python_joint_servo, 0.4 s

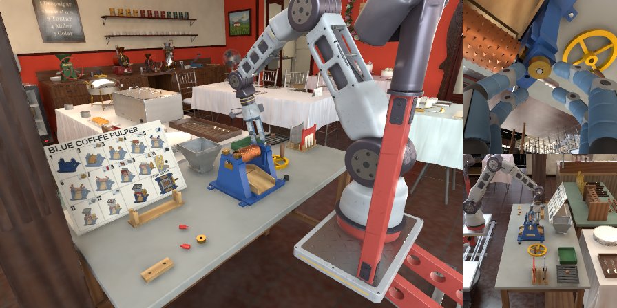R joints 8 28 100 -13 63 48, 797 -122 180, -21 -17 -96, 64 -77 -1, 33, tips 18 -24 147, 18 24 147, -18 24 146, -18 -23 146. Torso joints 369. Base. Camera 107 699 550, 67 -64 -38, -70 -71 -3
arm.servo_j([0.145, 0.495, 1.740, -0.219, 1.100, 0.846])
arm.gripper.move(0.033)
arm.move_thumb(0.018, -0.024, 0.147)
arm.move_index(0.018, 0.024, 0.147)
arm.move_middle(-0.018, 0.024, 0.146)
arm.move_ring(-0.018, -0.023, 0.146)
torso.move(0.369)
base.move(0.000, 0.000, 0.000)

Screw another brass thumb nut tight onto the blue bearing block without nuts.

arm.servo_j([0.145, 0.498, 1.738, -0.217, 1.096, 0.850])
arm.gripper.move(0.025)
arm.move_thumb(0.019, -0.018, 0.146)
arm.move_index(0.018, 0.019, 0.147)
arm.move_middle(-0.018, 0.019, 0.146)
arm.move_ring(-0.018, -0.019, 0.146)
